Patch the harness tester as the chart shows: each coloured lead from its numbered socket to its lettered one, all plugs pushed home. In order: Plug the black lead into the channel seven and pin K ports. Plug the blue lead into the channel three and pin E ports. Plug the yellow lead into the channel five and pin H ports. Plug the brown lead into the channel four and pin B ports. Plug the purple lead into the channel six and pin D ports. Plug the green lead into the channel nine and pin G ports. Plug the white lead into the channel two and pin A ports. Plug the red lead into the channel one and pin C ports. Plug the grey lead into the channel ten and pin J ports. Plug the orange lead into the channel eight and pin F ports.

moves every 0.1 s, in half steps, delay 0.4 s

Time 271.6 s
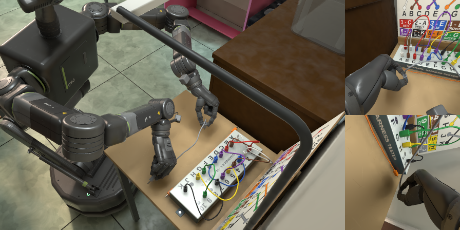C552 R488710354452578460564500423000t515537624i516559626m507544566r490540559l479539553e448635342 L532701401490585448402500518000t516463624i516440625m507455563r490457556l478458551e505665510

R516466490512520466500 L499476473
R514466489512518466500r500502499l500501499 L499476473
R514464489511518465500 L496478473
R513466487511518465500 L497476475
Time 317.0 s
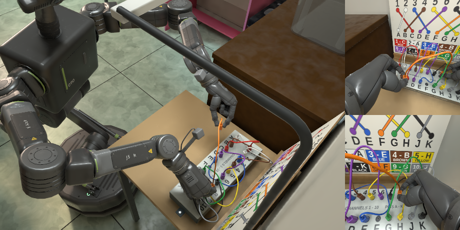C552 R532702340548585522542500409000t513535625i516556626m506545562r490543555l478542551e430639322 L542681386491585449402500518001t515464624i516442625m507455563r490457556l478459551e508649493

R497512503i502489496e504510501
R497510503i501488496
R497510503t502513496i501486495
Rt503515495i502485494
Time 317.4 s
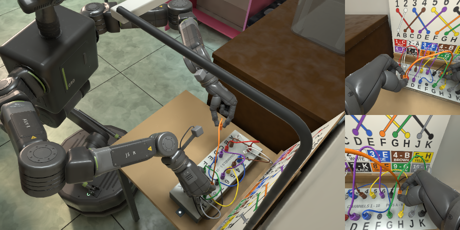C552 R532702342548585522542500409001t513535625i516557626m506545562r490543556l478542551e430637322 L542681386491585449402500518001t515464624i516442625m507455563r490457556l478459551e508649493

Rt503517494i503483493
Rt504519493i504481492
Rt504522492i504479491
R499504502t504526490i502474488
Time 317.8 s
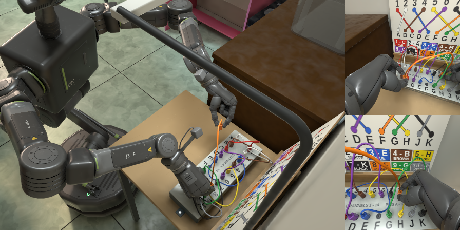C552 R532703342548585522542500409001t513535625i516557626m506545562r490543556l478542551e430638322 L542681386491586449402500518001t515464624i516442625m507455563r490457556l478459551e508649493

R500508497t505527489i500473487
R498516496i506472486
R497520497t507528488
R497522497
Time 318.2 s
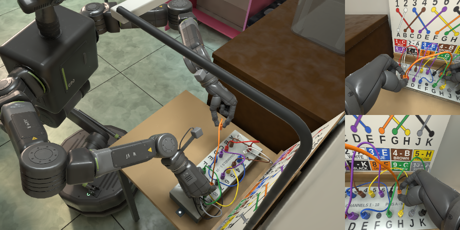C552 R531703342548585522542500409000t512536624i517556626m506545562r490543556l478542551e430638322 L542681386491586449402500518001t515464624i516442625m507455563r490457556l478459551e508649493

R498524499
R501526498
R502526501
R501526506
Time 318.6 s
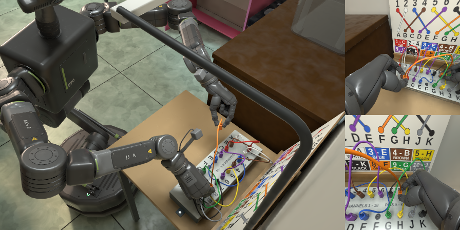C552 R532704341548585522542499409000t512536624i516555626m506545562r490543555l478542551e430639322 L542681386491585449402500518001t515464624i516442625m507455563r490457556l478459551e508649493

R497524507
R493522505
R495518503
R496512502 Lt502492498i501508498
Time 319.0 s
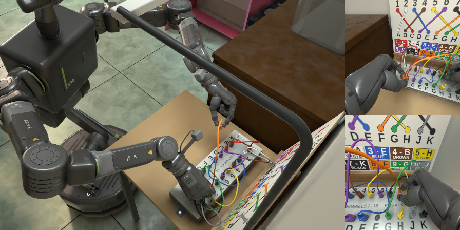C552 R532706341548585522542499409000t513535624i516556626m506545562r490543555l478542551e430640322 L542681386491585449402500518001t515464624i516442625m507455563r490457556l478459551e508649493

R496504502
R496500502
hold
R496500502
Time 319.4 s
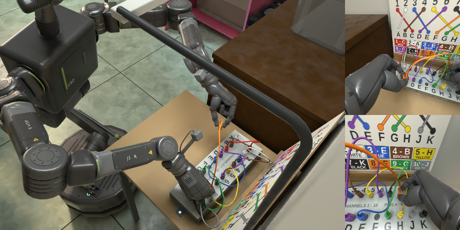C552 R532706341548585521542499409000t513536624i516556626m506545563r490543555l478542551e430640322 L542681386491585449402500518001t516464624i516442625m507455563r490457556l478459551e508649493

hold
R497500503
hold
R497500503500502500500t505524490i504477489m500499501r500499502l500500501
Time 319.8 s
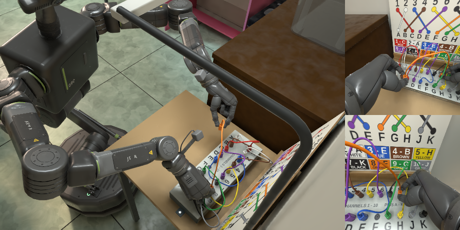C552 R532706341547585522542500409000t513536624i516556626m506545563r490543555l478542551e430640322 L542681386491585449402500518000t517464624i516441626m507455563r490457556l478459551e508649493

Rt504511496i502491496m500499505r500499504
Rt503498499i499504499m500499507r500499506l501498505
R497500500501502498500t502494500i498507499m500499509r500498506l500498504
R497500500t502494501i498506500m500499508l500499503
Rt501495501i499505500m500499506r500499504l500500502e503498503
R493486502t501499500i500502500m500500505r500500505
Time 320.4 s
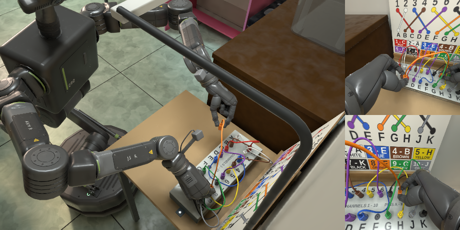C552 R532706341547585521542500409000t513536624i517557626m506545564r490542557l478542552e430640322 L542681386491585449402500518000t517464624i516441626m507455563r490457556l478459551e508649493

R487466507500498500500i500499500r500500506l501500502
R475434515t500501500i500499500r500500506 Lt500493498i502510497
R466406526m499500500l500500502e471446494
R453404536500502503500m500500498r500500499
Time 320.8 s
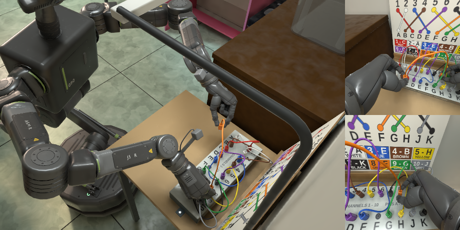C552 R532705341548585521541500409009t515530624i515564625m506543574r490540563l478540556e430640322 L542681386491585449402500518000t517464624i516441626m507455563r490457556l478459551e508649493

R442422543499506504500
R426454550499510507500m500500498r500500497 L489502491500496500500
R412480557498514509500l501499501e488466506 L477502474500492500500
R403496563497516510500e500464516 L459504449500488500500
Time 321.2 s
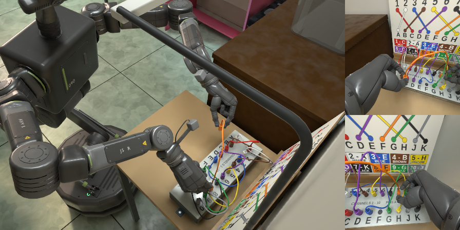C552 R527694344548585521541500409008t515530624i515563625m506544577r490540570l479540558e426633321 L542681386491586449402500518001t516464624i516441626m507455563r490457556l478459551e508649493

R399498564496518512500 L444504429498484499500
R397500566496520515500 L444516426498484499500e493500417
R399500564497520513500 L458532437500486500500
R413498556497516510500 L480550461t500492498i501509497
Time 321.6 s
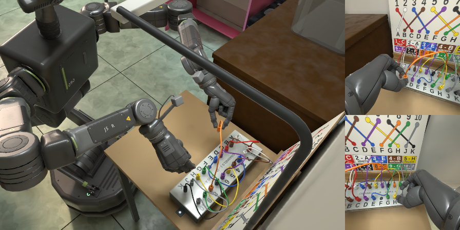C552 R513683354546587518535501406008t515531624i515563625m506544575r490540567l478539559e421624321 L540682384492585449401500515001t516464624i516441626m507455563r490457556l478459551e508649491

R433498544498512509500e520478526 L498564477
R460500530 L506564492
R483498515499502504500 L505546497
L507532495
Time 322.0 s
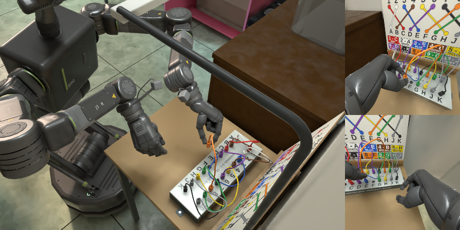C552 R492684366541591510522500403008t515531624i515563625m506544574r490540567l479539560e424619325 L530685370498585448400500505001t516464624i516441626m507455563r490457556l478459551e507649476

L510518490
L513506487
L513502484
Li501511497
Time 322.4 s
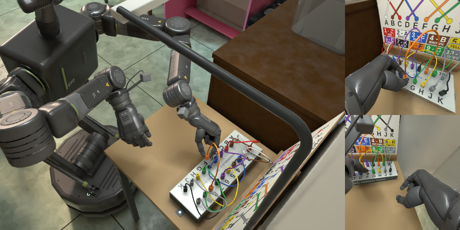C552 R483684372537593506517500401008t515531624i515563625m506544574r490540567l479539560e427615329 L531697366498585448400500504001t516464624i516441626m507455563r490457556l478459551e506656472

L500500500
L496498505
hold
Lt500490497i502511496
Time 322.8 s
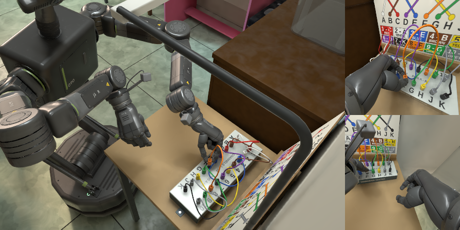C552 R483683372537593506517500401008t515531624i515563625m506544574r490540567l479539560e427615329 L533700363498585448400500504001t516464624i516441626m507455563r490457556l478459551e505657469

hold
hold
L500500503
L502504504
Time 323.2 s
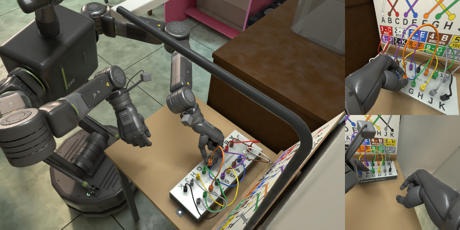C552 R483683372537593506517500401008t515531624i515563625m506544574r490540567l479539560e427615329 L533700363498585448400500504001t516464624i516442626m507455563r490457556l478459551e505658469

L502506504
L500508503e501498498
L499508502
L497508503
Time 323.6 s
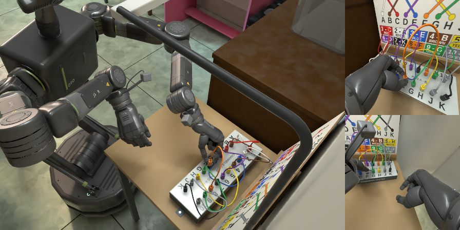C552 R483684372537593506517500401008t515531624i515563625m506544574r490540567l479539560e427615329 L533701363498585448400500504001t515464624i516442626m507455563r490457556l478459551e505658469

L497506503t501488497i502513496
Lt501486496i502515495
Lt501484495i502517494
Lt501482493i503519492
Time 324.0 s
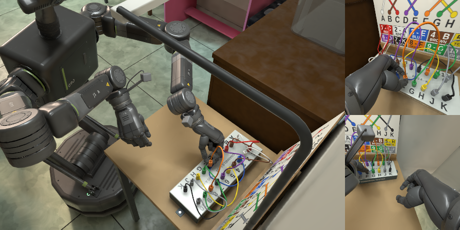C552 R483684372537593506517500401008t515531624i515563625m506544574r490540567l479539560e427616329 L534702363498585448400500504001t515464624i516442626m507455563r490457556l478459551e505658469

Lt502480492i504521491
L497506503t502474489i505527487
L497510503i505528487
L497516503t503473488
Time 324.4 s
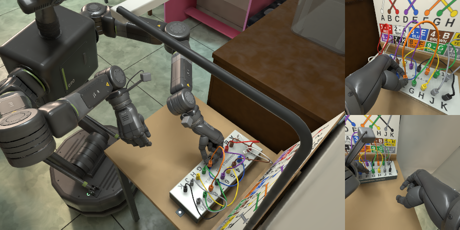C552 R482683372537593506517500401008t515531624i515563625m506544574r490540567l479539560e427615329 L534703364498585448400500504000t515464624i516442626m507455563r490457556l478459551e505658469

L497520503
L499520504
L500520503
L500520500
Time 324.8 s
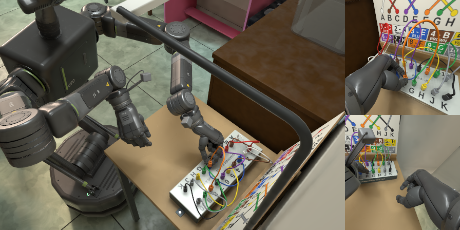C552 R482683372537593506517500401008t515531624i515563625m506544574r490540567l479539560e427615329 L534703364498585448400500504000t515463624i517443626m507455563r490457556l478459551e505658469

L497522497
L496522499
L493522502
L495520503
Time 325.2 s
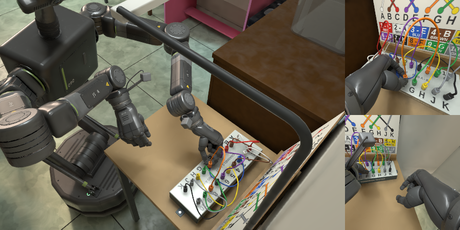C552 R482683372537593506517500401008t515531624i515563625m506544574r490540567l479539560e427616329 L534705364498585447400501504000t516463624i517442626m507455563r490457556l478459551e505660469

L497514503
L497508503
L497502503
L499498502
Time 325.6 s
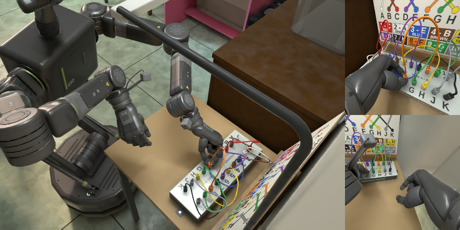C552 R482684372537593506517500402008t515531624i515563625m506544574r490540567l479539560e427616329 L534705364499585447400501504000t516462624i517442626m507455563r490457556l478459551e505660469

hold
hold
hold
hold
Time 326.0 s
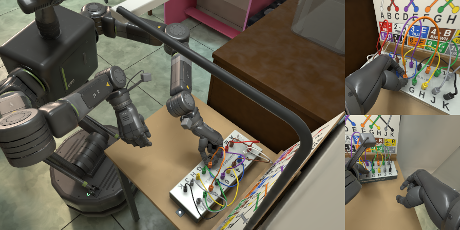C552 R483684372537593506517500401008t515531624i515563625m506544574r490540567l479539560e427616329 L534705364498585447400501504000t516462624i517442626m507455563r490457556l478459551e505660469

L497500503
hold
L497496503
L499492502
L499486502
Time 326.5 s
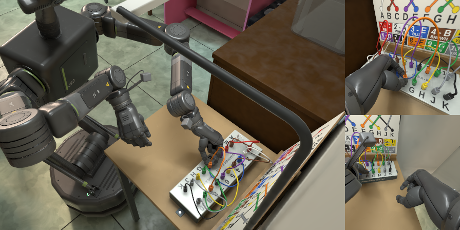C552 R483683372537593506517500401008t515531624i515563625m506544574r490540567l479539560e427615329 L534705364498585448400500504000t515462624i517442626m507455563r490457556l478459551e505660469

L499482502
L497478503
L497474503
L499480504
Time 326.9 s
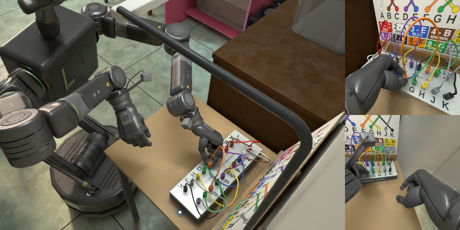C552 R483684372537593506517500401008t515531624i515563625m506544574r490540567l479539560e427615329 L534705364498585448400500504000t515462624i517442626m507455563r490457556l478459551e505660469

Lt503481493i503523491
Lt503488496i502515494
hold
hold
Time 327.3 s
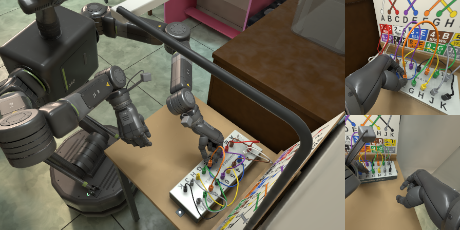C552 R483683372537593506517500401008t515531624i515563625m506544574r490540567l479539560e427615329 L533701364498585448400500504000t514462624i517442626m507455563r490457556l478459551e505658469

Lt502487496i501515495
hold
hold
L500500503t502488496i502514495
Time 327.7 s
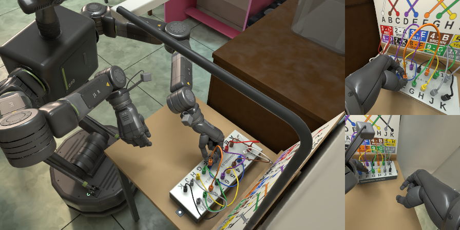C552 R483684372537593506517500401008t515531624i515563625m506544574r490540567l479539560e427615329 L534701364498585448400500504000t514463624i517442626m507455563r490457556l478459551e505658469

L506500502i502513496
L512500502t502489497e498494496
L515498497
L518496494i502513496
